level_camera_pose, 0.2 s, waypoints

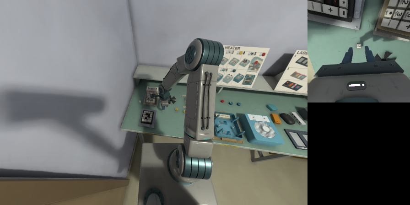R 76 709 487, 1 100 0, -13 0 99, 37. Base. Camera 766, 0 80 60, 100 0 0
R519677372501600500487500599037 B500500500

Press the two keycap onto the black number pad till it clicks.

R520680372501600500491500600037
